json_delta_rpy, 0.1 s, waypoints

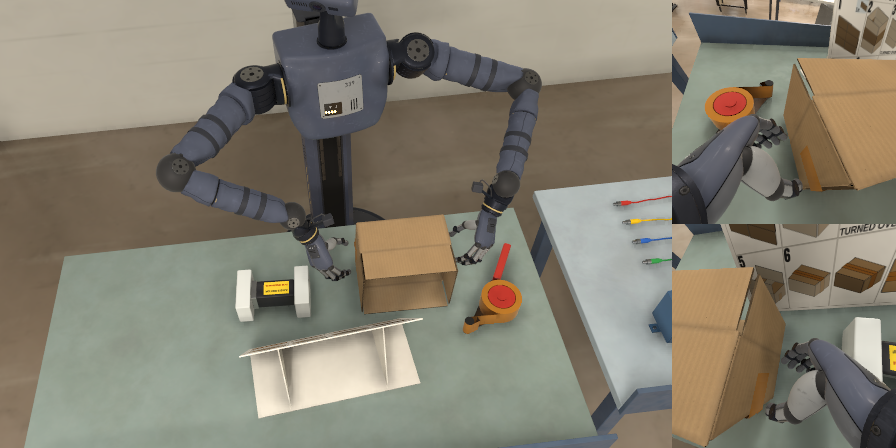R 430 -89 870, -24 70 -67, 82 -22 -52, 65, tips 15 7 124, 21 87 125, 4 87 125, -13 88 122, -27 88 110. L 489 220 872, -27 -61 -74, -96 13 24, 64, tips 15 -7 124, 21 -86 125, 4 -87 125, -12 -88 122, -27 -89 109. Base. Camera 1384 -325 2273, -60 14 -79, 27 96 -4

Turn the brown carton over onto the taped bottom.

{"right": {"position": {"x": 5.8, "y": -1.6, "z": 0.0}, "rotation": {"roll": 4.7, "pitch": 14.6, "yaw": -1.4}, "grip": 0.68, "thumb": {"thumb_x": 0.1, "thumb_y": 0.3, "thumb_z": 0.0}, "index": {"index_x": -0.1, "index_y": 0.2, "index_z": 0.0}, "middle": {"middle_x": 0.0, "middle_y": -0.7, "middle_z": 0.1}, "ring": {"ring_x": 0.0, "ring_y": 0.1, "ring_z": 0.0}, "little": {"little_x": -0.3, "little_y": 1.6, "little_z": -0.1}}, "left": {"position": {"x": 5.8, "y": -1.6, "z": 0.0}, "rotation": {"roll": 1.1, "pitch": 17.4, "yaw": 1.8}, "thumb": {"thumb_x": 0.0, "thumb_y": 0.3, "thumb_z": 0.0}, "middle": {"middle_x": 0.0, "middle_y": -0.2, "middle_z": 0.0}, "ring": {"ring_x": -0.1, "ring_y": -0.3, "ring_z": -0.1}, "little": {"little_x": 0.0, "little_y": -0.6, "little_z": -0.1}}}
